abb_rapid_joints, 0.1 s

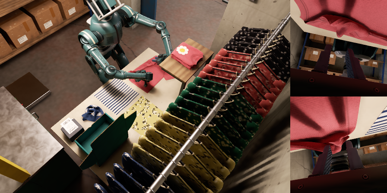R joints 77 12 -97 61 124 -110 53, 384 -66 48, -80 0 -60, 0 -100 1, 30. L joints 87 21 -110 58 130 -115 37, 419 175 81, -81 1 -59, -1 -100 0, 30. Torso joints 346. Base. Camera 1178 -892 1501, -33 42 -84, 76 65 3
T_ROB_R: MoveAbsJ [77.1,12.4,-96.6,60.9,124.0,-110.5,52.8], vmax, fine, tool0;
T_ROB_R: g_MoveTo 29.7;
T_ROB_L: MoveAbsJ [87.4,21.1,-110.4,58.2,130.5,-115.3,37.1], vmax, fine, tool0;
T_ROB_L: g_MoveTo 29.6;
Set_torso [345.5];
Set_base [0.0,0.0,0.0];

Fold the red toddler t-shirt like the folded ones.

T_ROB_R: MoveAbsJ [80.1,10.9,-96.0,57.5,120.3,-109.8,50.3], vmax, fine, tool0;
T_ROB_L: MoveAbsJ [89.2,19.3,-108.8,53.6,126.2,-114.2,34.5], vmax, fine, tool0;
Set_base [-0.1,-0.2,0.0];
